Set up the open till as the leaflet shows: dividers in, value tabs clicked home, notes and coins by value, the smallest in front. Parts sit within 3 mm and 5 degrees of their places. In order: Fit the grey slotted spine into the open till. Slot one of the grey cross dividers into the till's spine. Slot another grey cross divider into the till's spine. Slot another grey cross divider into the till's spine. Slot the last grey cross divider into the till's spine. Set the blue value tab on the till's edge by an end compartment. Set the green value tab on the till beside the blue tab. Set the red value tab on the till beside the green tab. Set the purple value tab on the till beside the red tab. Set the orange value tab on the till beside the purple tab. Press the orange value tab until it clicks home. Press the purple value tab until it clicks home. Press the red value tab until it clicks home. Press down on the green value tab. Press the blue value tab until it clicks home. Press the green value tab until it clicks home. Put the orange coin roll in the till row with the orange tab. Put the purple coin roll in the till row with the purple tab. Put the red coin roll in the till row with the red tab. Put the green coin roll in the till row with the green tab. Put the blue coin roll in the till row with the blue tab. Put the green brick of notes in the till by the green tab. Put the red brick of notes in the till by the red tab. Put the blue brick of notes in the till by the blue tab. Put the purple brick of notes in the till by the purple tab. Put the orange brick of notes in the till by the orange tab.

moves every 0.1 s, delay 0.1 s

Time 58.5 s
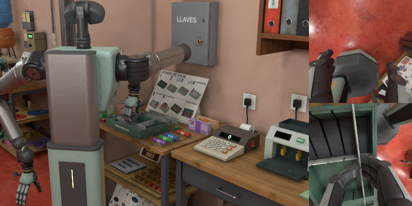C515 R469666754492599492423489437000t500492644i523506646m500506646r477507647e536567731 L334755702500600499540501592126t500576645i523426647m500426647r477426647e295616714

R502502499
hold
R502504499
R501506499
R501499499
R502499499
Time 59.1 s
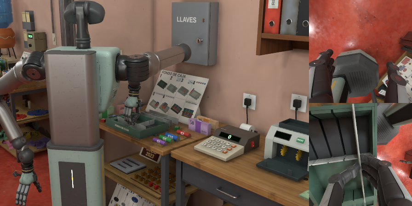C515 R469666754492599492423489437000t500492644i523506645m500506646r477507647e536567731 L334755702500600499540501592126t500576645i523426647m500426647r477426647e295616714

hold
hold
Rt500524486i500485493
hold
R501499499
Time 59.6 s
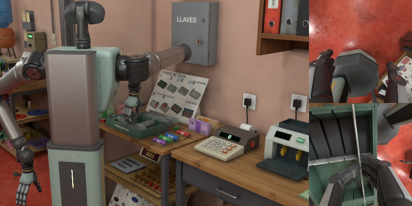C515 R469666754492599492423489437000t500492644i523506646m500506646r477507647e536567731 L334755702500600499540501592126t500576645i523426647m500426647r477426647e295616714

R502495499
R502491499
R501488499
R501487499
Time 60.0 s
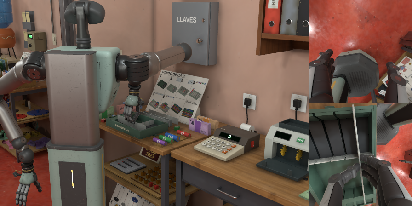C515 R469664754492599492423489437000t500492644i523506646m500507646r477507647e537566730 L334755702500600499540501592126t500576645i523426647m500426647r477426647e295616714

R501487499
R501488499
R501488499e499490499
R501489499e498487499
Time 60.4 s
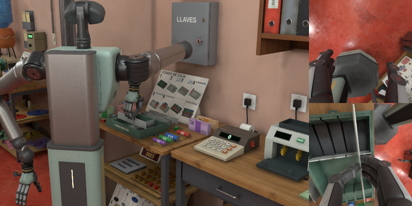C515 R469659754492599492423489437000t500492644i523506646m500507646r477507647e537563729 L334754702500600499540501592126t500576645i523426647m500426647r477426647e295616714

R500493499
hold
hold
Ri500484492
hold
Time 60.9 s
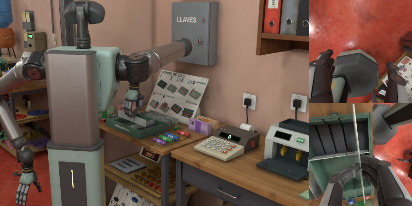C515 R469656754492599492423489437000t500492644i523506646m500507646r477507647e537560729 L334755702500600499540501592126t500576645i523426647m500426647r477426647e295616714

hold
hold
R501503499499500501500
R501507500498499503500
R500507499
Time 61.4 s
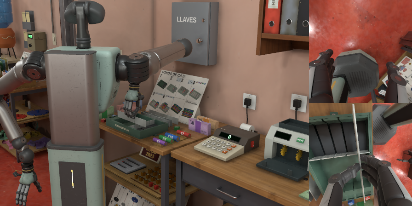C515 R469658754491599491424487437000t500492644i523506646m500507646r477507647e537560729 L334755702500600499540501592126t500576645i523426647m500426647r477426647e295616714

R499504498499500501500
R501502500
R503501502
hold
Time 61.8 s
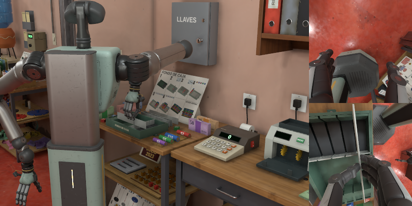C515 R469659754489599490424485437000t500492644i523506646m500507646r477507647e537562729 L334755702500600499540501592126t500576645i523426647m500426647r477426647e295616714

R503500498
R501500497
R498501496
R497501497
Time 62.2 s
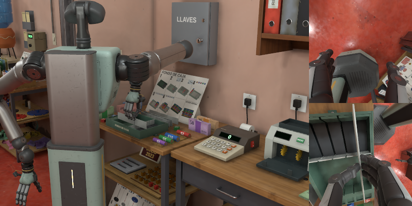C515 R469660754489599490424485437000t500492644i523506646m500507646r477507647e538563729 L334754702500600499540501592126t500576645i523426647m500426647r477426647e295616714

R498501498
R499500500t500523487i500483491m500487494
R500500501
R502500502
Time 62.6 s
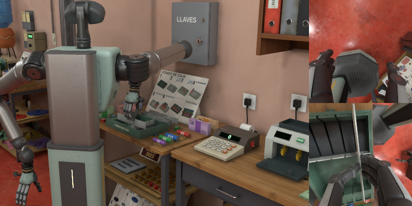C515 R469660754489599490424485437000t500492644i523506646m500507646r477507647e537563729 L334755702500600499540501592126t500576645i523426647m500426647r477426647e295616714

R504500501
R503500499
R502501497
R501501498
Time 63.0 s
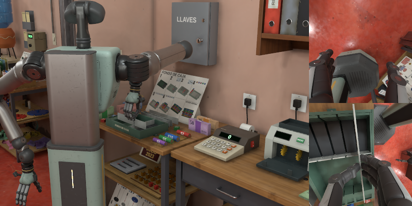C515 R469661754489599490424485437000t500492644i523506646m500507646r477507647e538563729 L334755702500600499540501592126t500576645i523426647m500426647r477426647e295616714

R500501498
R500500498
hold
hold
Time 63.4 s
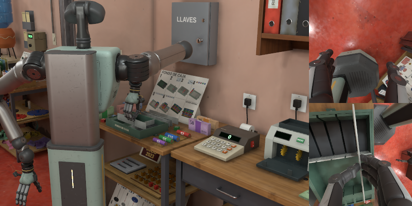C515 R469661754489599490424485437000t500492644i523506646m500506646r477507647e537563729 L334755702500600499540501592126t500576645i523426647m500426647r477426647e295616714

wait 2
R501501499
R501503499
R501505499
R500505499
R500505499
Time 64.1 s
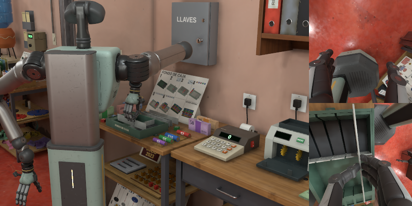C515 R469662754489599490424485437000t500492644i523506646m500506646r477507647e537564729 L334755702500600499540501592126t500576645i523426647m500426647r477426647e295616714

R501505499
R501505499
R501505499
R501505499
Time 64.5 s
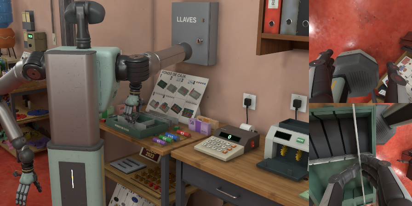C515 R469665754489599490424485437000t500492644i523506646m500507646r477507647e537566730 L334755702500600499540501592126t500576645i523426647m500426647r477426647e295616714

R501505499
R501505499
R501499499
hold
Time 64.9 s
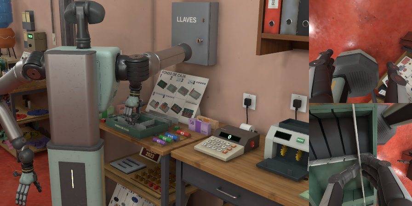C515 R469666754489599490424485437000t500492644i523506645m500506646r477507647e537567730 L334755702500600499540501592126t500576645i523426647m500426647r477426647e295616714

hold
hold
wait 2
R502500499
R504500500
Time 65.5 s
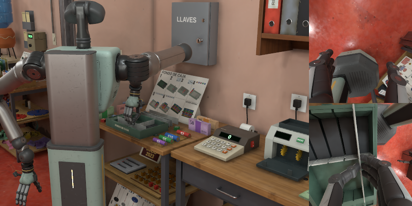C515 R469666754489599490424485437000t500492644i523506646m500507646r477507647e537567730 L334755702500600499540501592126t500576645i523426647m500426647r477426647e295616714

Rt500523488i500482491
R503500501
R501500500
R499500499
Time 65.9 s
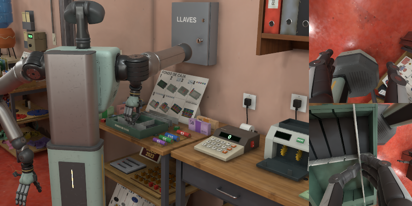C515 R469666754489599489424485437000t500492644i523506646m500507646r477507647e537567730 L333755702500600499540501592126t500576645i523426647m500426647r477426647e295616714

R498501498
R497501497
R498501496500499500500
R500501496
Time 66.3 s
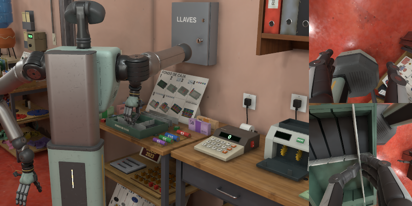C515 R469666754490599490424485437000t500492645i523506646m500506646r477507647e537567731 L334755702500600499540501592126t500576645i523426647m500426647r477426647e295616714

R501501497
R502502499
hold
hold
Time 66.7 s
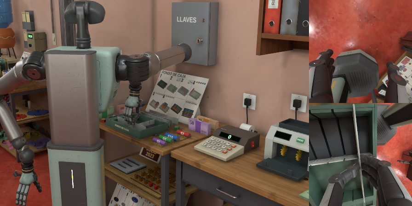C515 R469666754490599490424485436000t500492645i523506646m500506646r477507647e537567730 L334755702500600499540501592126t500576645i523426647m500426647r477426647e295616714

R501502499
hold
hold
R501504499
R501505499
R501499499
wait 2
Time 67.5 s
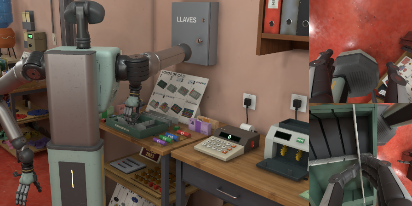C515 R469666754490599489424485436000t500492645i523506646m500506646r477507647e537567731 L334755702500600499540501592126t500576645i523426647m500426647r477426647e295616714

hold
hold
hold
R499500498
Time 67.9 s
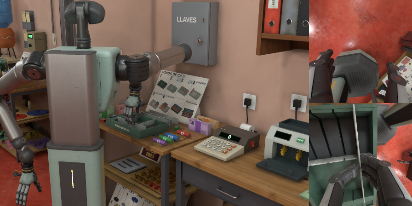C515 R469666754490599489424485436000t500492645i523506646m500506646r477507647e537567730 L334755702500600499540501592126t500576645i523426647m500426647r477426647e295616714

R497500496t500523487i500482490
hold
R499501496
R501501497
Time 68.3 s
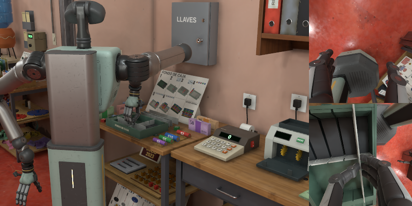C515 R469666754490599490424485437000t500492645i523506646m500506646r477507647e537567731 L334754702500600499540501592126t500576645i523426647m500426647r477426647e295616714

R503501498
R504501500
R505501501
R504501502
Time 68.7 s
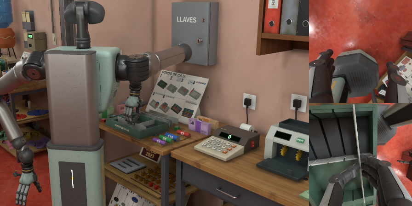C515 R469666754489599489424485436000t500492644i523506646m500506646r477507647e537567730 L333755702500600499540501592126t500576645i523426647m500426647r477426647e295616714

R503501502
R501502500
R500502499
R500502498
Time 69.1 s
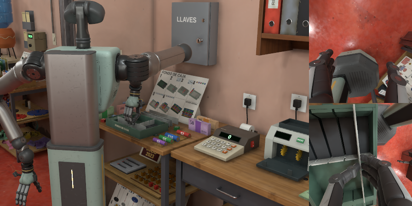C515 R469666754489599489424485436000t500492644i523506646m500507646r477507647e537567730 L334755702500600499540501592126t500576645i523426647m500426647r477426647e295616714

hold
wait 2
R501503498
R501505498
R501507499
